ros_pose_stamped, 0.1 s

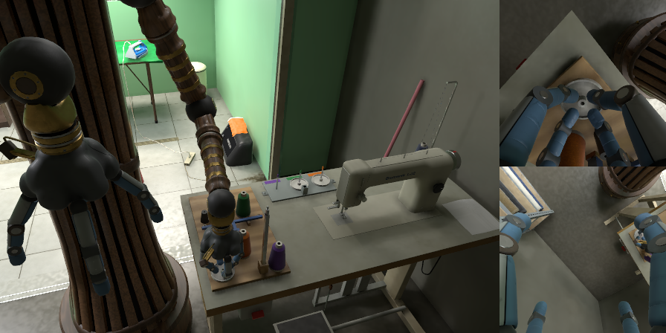R 679 -3 553, 0 0 -100, 0 100 0, 195, tips 0 -110 179, 109 0 179, 0 109 179, -109 0 179. L 467 317 43, -1 0 -100, -10 -99 0, 26, tips 0 22 179, 23 0 179, 0 -23 179, -25 0 179. Base. Camera 1165 37 1010, -71 37 -60, 45 89 3
right_pose: {position: {x: 0.6789, y: -0.0026, z: 0.5528}, orientation: {x: 0.000, y: -1.000, z: 0.001, w: 0.001}}
right_gripper: {position: 0.1954}
right_thumb: {thumb_x: 0.0000, thumb_y: -0.1096, thumb_z: 0.1789}
right_index: {index_x: 0.1094, index_y: 0.0000, index_z: 0.1790}
right_middle: {middle_x: 0.0000, middle_y: 0.1094, middle_z: 0.1790}
right_ring: {ring_x: -0.1094, ring_y: 0.0000, ring_z: 0.1790}
left_pose: {position: {x: 0.4665, y: 0.3166, z: 0.0426}, orientation: {x: 0.999, y: -0.053, z: -0.003, w: 0.000}}
left_gripper: {position: 0.0259}
left_thumb: {thumb_x: 0.0000, thumb_y: 0.0225, thumb_z: 0.1793}
left_index: {index_x: 0.0227, index_y: 0.0004, index_z: 0.1795}
left_middle: {middle_x: -0.0003, middle_y: -0.0230, middle_z: 0.1794}
left_ring: {ring_x: -0.0246, ring_y: 0.0001, ring_z: 0.1789}
base: {forward: 0.0000, left: 0.0000, turn_left: 0.000}

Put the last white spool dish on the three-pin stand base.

right_pose: {position: {x: 0.6785, y: -0.0027, z: 0.5528}, orientation: {x: 0.000, y: -1.000, z: 0.001, w: 0.000}}
left_pose: {position: {x: 0.4656, y: 0.3164, z: 0.0347}, orientation: {x: 0.999, y: -0.053, z: -0.002, w: 0.000}}
left_gripper: {position: 0.0157}
left_thumb: {thumb_x: 0.0000, thumb_y: 0.0165, thumb_z: 0.1793}
left_index: {index_x: 0.0167, index_y: 0.0003, index_z: 0.1795}
left_middle: {middle_x: -0.0003, middle_y: -0.0170, middle_z: 0.1794}
left_ring: {ring_x: -0.0196, ring_y: 0.0001, ring_z: 0.1789}
base: {forward: 0.0000, left: -0.0001, turn_left: 0.000}
